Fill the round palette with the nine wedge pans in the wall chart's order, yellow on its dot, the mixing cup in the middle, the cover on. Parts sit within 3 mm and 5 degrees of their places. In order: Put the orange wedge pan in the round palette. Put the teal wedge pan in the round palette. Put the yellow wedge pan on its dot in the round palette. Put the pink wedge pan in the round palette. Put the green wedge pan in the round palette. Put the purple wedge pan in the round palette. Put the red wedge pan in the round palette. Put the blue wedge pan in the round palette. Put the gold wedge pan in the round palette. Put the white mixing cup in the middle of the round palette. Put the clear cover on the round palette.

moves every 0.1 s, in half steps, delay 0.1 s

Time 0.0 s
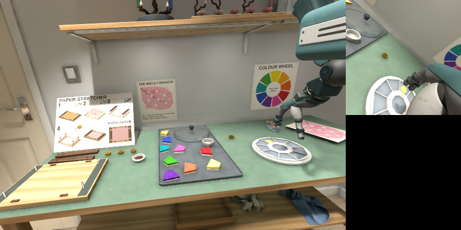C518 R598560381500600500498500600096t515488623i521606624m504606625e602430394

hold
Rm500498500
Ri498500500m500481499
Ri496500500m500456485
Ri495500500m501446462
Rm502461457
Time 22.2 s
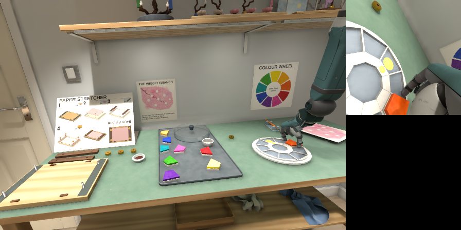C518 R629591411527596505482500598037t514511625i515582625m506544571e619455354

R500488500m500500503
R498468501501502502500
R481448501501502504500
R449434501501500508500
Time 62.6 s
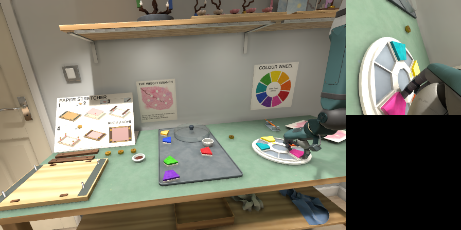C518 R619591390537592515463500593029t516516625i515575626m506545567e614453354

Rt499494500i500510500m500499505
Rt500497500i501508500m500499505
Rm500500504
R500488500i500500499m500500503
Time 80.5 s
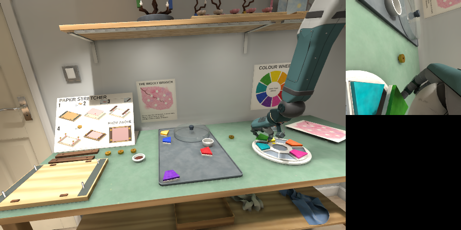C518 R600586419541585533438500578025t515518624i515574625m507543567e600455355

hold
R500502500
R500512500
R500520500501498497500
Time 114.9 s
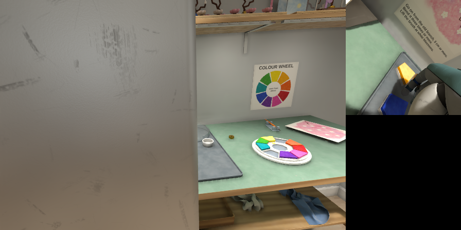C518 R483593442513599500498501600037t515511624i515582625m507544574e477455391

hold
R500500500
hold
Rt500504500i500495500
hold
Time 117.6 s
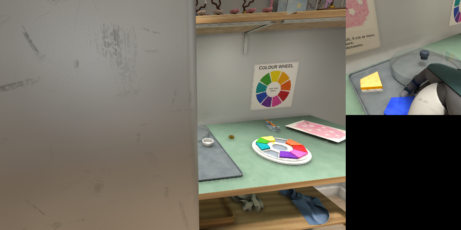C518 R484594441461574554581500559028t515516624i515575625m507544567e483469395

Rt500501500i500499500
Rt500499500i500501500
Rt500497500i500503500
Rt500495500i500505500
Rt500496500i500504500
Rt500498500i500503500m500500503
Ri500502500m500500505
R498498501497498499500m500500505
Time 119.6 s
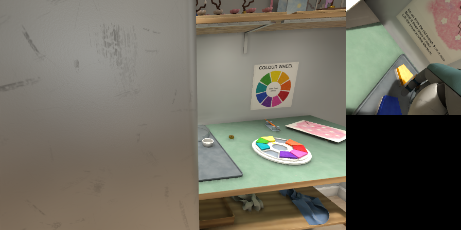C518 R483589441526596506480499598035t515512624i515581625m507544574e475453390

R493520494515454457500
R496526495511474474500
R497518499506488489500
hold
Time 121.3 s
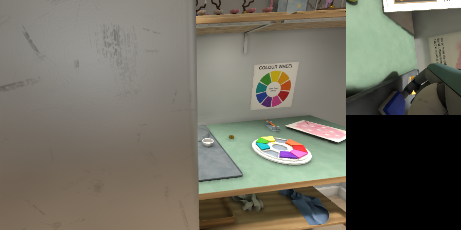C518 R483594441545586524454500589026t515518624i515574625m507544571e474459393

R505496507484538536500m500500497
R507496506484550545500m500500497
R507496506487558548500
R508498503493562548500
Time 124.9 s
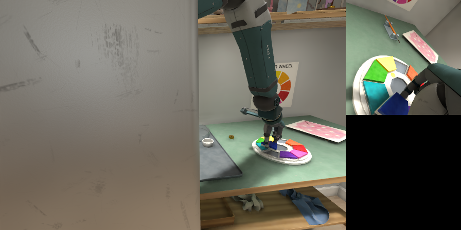C518 R598586397498600502588501548026t515518624i515574625m507544567e533459355

hold
R499502498
hold
R500502500
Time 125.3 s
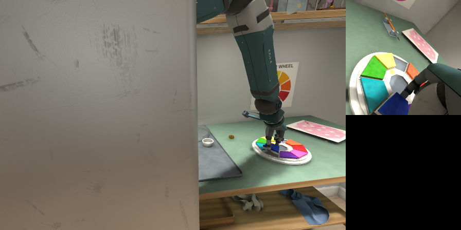C518 R598586396499600502588500548026t515518624i515574625m507544567e534460355

R502510499499498498500
R502520499497496499500
R500522500
R500518500
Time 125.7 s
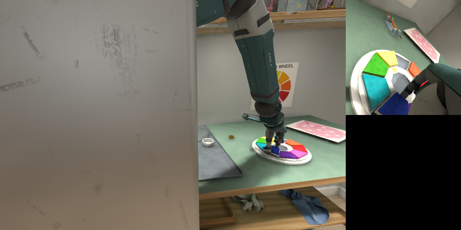C518 R598590396499600500587501549026t515518624i515574625m507544567e535463355

R500510500
hold
Rt499505500i501495500
hold
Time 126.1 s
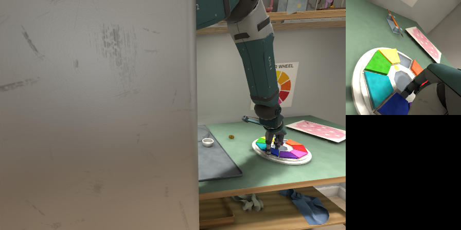C518 R599591396500600500587500549026t515518624i515573625m507544567e535464355

Rt499504500i501496500
Rt500502500i500499500
Rt500499500i500501500
Rt500497500i499504500
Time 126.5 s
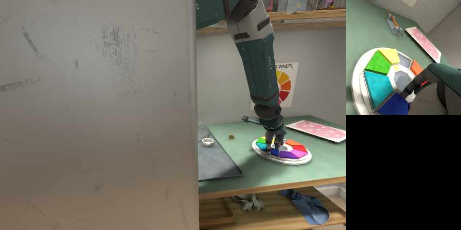C518 R598591396500600501587500549027t515516625i515574626m507544567e535463355

Rt500495500i500506500
Rt500494500i500509500m500500503
Rt500497500i500509500m500500505
Ri501507500m500500506
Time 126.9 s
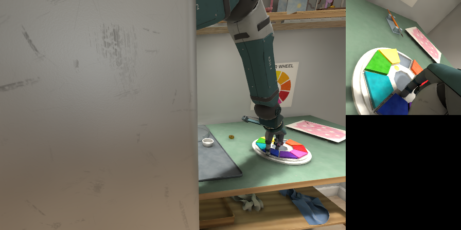C518 R598591396500600500587500549037t515511625i515583626m507544571e535464355

R500498500i501505500
R498480501i501500500
R493458503499498498500i500497500m499500501
R472440516503494497500
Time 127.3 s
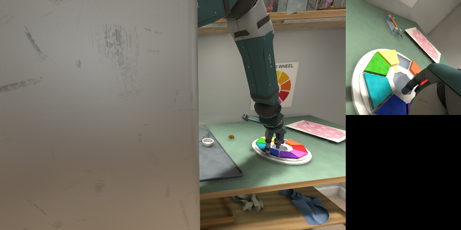C518 R597585397500600501586499550037t515511625i516584626m506544574e534460355

R445434530504490494500m500500501
R419454545507486491500
R401480555510482487500
R394494557513480484500
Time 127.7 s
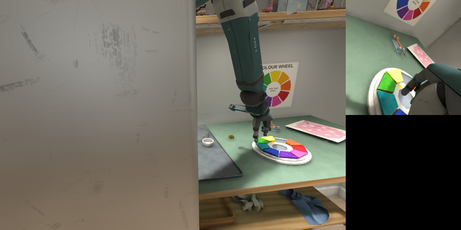C518 R579576407509599508579489560037t515511625i515583626m506544574e524449359

R392500558515480483500
R392502558517478484500
R390502559518478486500
R391502561515476490500
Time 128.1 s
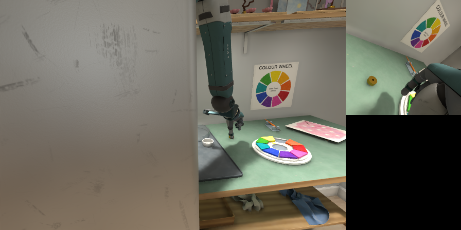C518 R560576418517596520568473568037t515511625i515583626m506544574e516449368

R391502561512476493500
R391504561509476496500
R392502563504476500500
R392500565498476505500
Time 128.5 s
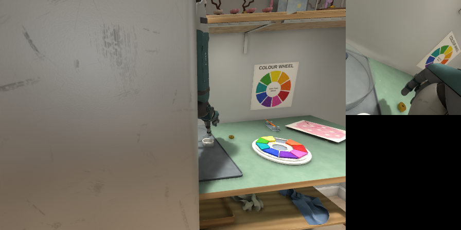C518 R534577433515594529552467579037t515511625i515583626m506544574e506450377

R392500565492476507500
R395498566487476510500
R395498566483476511500
R395498566480478510500
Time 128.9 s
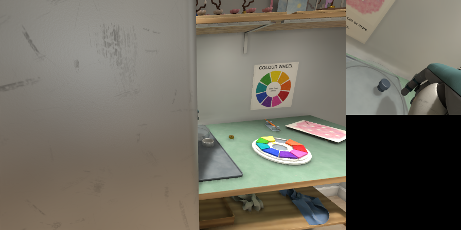C518 R514577445506597522541477589037t515511625i515583626m506544574e493448383

R394498564478478511500
R394500564478480511500
R394504564481480507500
R403518558485482506500
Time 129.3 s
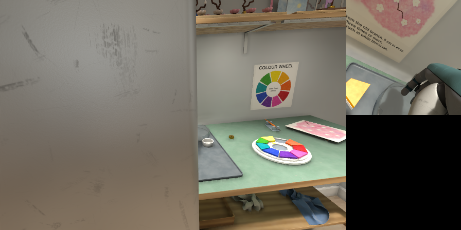C518 R489578461496600505525496597037t515511625i515583626m506544574e481448387

R416534549489486504500
R445542530494492502500
R473540513
R489524504
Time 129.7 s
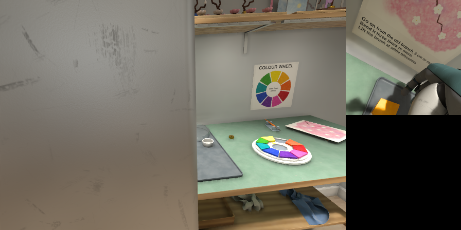C518 R479586466494600501520501598037t515511625i515582626m506544574e475457392

R496508501502500499500
hold
R499500498500500500500
R500502500
R501512502
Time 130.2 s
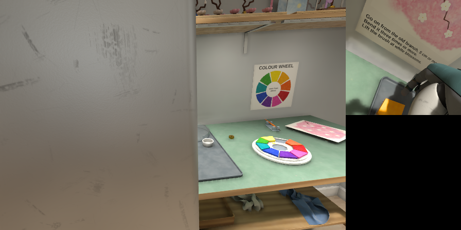C518 R479587466494600501520500598037t515511625i515583626m506544574e475458393

R501526502499498498500
R502532499
R500528500
R500518500
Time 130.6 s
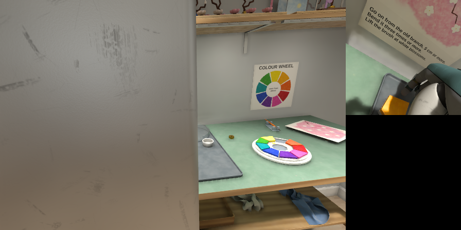C518 R479593466495600501519500598037t515511625i515583626m506544574e475463395

hold
hold
hold
Rt501504500i500495500
hold
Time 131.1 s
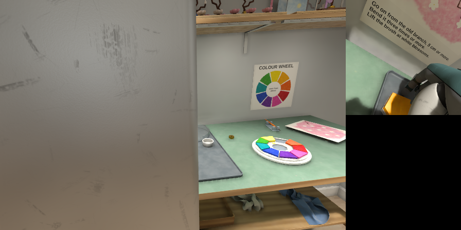C518 R479593466495600501519500598035t515512625i515581626m506544574e475464395

Rt500504500i500495500
Rt500504500i500495500
Rt500504500i500495500
Rt500499500i500499500
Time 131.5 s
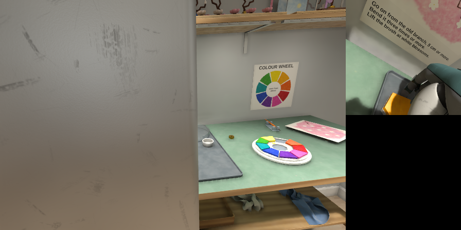C518 R479593466495600501519500598028t515516625i515576626m506544574e475464395

R500500500499488492500t500503499i500496499m500500499
R498500501499468477500t500505499i500495499m500500497
R497500499499452466500t500506499i500495499
R497500497503444458500m500500497
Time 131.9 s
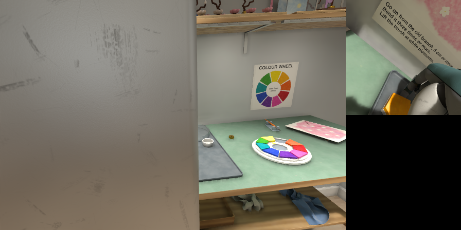C518 R480593466514599502492500600027t515517624i515575625m506544571e474464395

R497500497508442456500i501495500m500500497
R496502495514444454500m500500497
R498504494516448455500m500500497
R500506494520456458500t500506500i500494499m500500497
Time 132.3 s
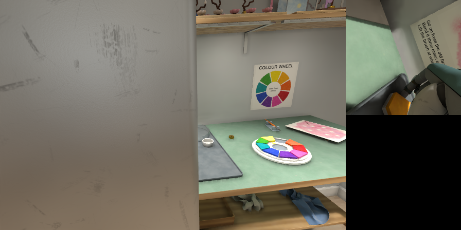C518 R480593466540590520456500590026t515517624i516574626m506544568e472464395

R500504494518470469500
R501500497509486486500
R502500499
R502500499500500500500
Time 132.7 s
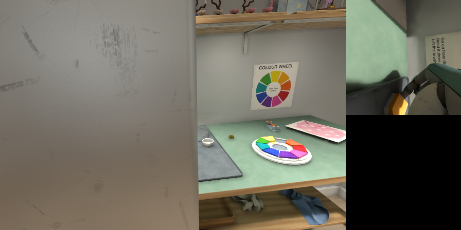C518 R480594466549581533444500583026t515518625i515573625m507544566e471466396

R500500500
Rt500503500i500497500
Rt500499500i500499500
Rt500498500i500502500
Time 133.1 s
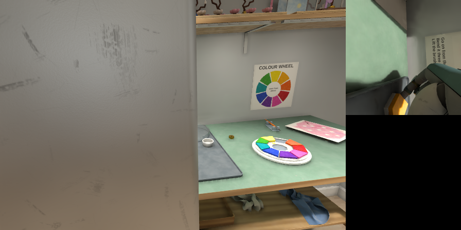C518 R480594466549581533444500583027t515517625i515574626m507544566e471466396

Rt500496500i500504500
Rt500493500i500508500m500500502
Rt500496500m500500505
Rm500500506
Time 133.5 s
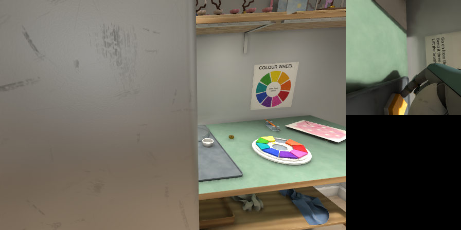C518 R480594466549581533444500583036t515511625i515581626m507543570e471466396

Rm500500505
R500492500499502503500
R501480502495508509500m500500502
R504474505487522522500
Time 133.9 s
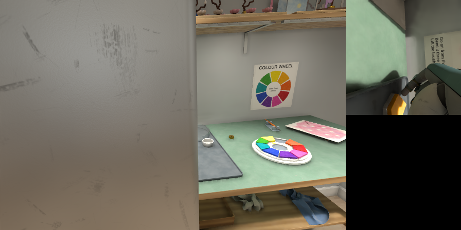C518 R480591466546584528448500586036t515511625i515582626m506543574e471464395

R507480506481540540500
R509486507479554549500
R509490507483560550500
R511492506491564549500
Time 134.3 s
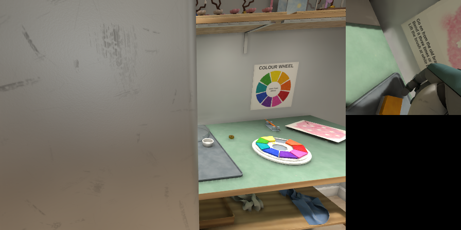C518 R481589466518598503487499599036t515511625i515582626m506543574e474460394

R512496504498566548500
R513502501503566546500
R511504500510566546500
R509506496516564545500
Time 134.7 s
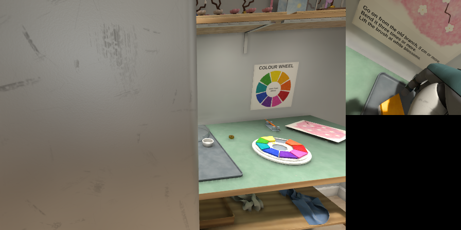C518 R482589467487599505531500595036t515511625i515582626m506543574e477460393

R510510492522562545500
R508516493522550539500
R504526494516530524500
R501522497509514512500
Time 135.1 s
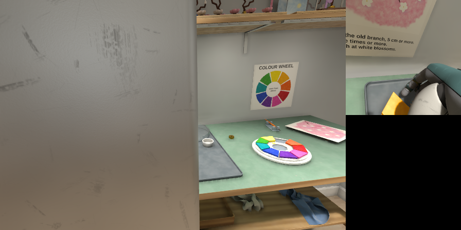C518 R483592466467590527563500577036t515511625i515582626m506543574e479465395

R500512500
hold
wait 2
Rt500504500i500495500
hold
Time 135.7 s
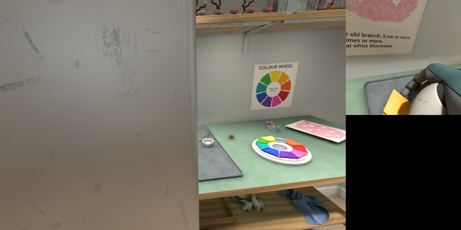C518 R483594466466589529565500576035t515512625i515581626m506543574e479466395

Rt500504500i500495500
Rt500504500i500494500
Rt500504500i500494500
Rt500504500i500497500
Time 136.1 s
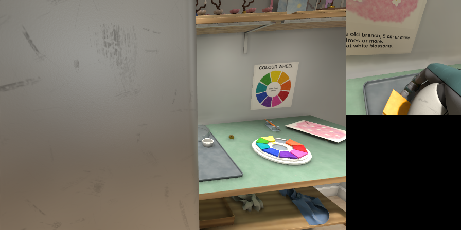C518 R483594466466589529565500576028t515516625i515575626m506543574e479466395

R500498500494490491500t500503499i501496499
R497498503484470476500t500505499i501495499m500500497
R494498507479454463500
R494496507479446459500t500506499i500494499m500500497
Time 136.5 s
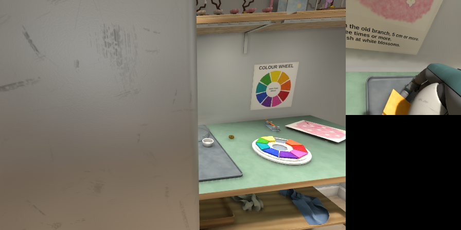C518 R482594467477596514548499588027t515517624i515574625m507544572e478465395

R493496505483442457500m500500497
R491498504487438458500m500500497
R492500501493438455500
R491502499499438455500m500500497
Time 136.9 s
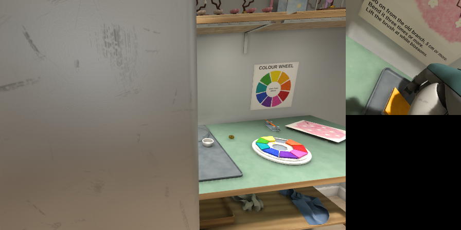C518 R482593467507600500504500600027t515517624i515574625m507544568e476464395

R490502497506440455500
R491502495509442453500
R493504494514446454500
R493504494519454456500
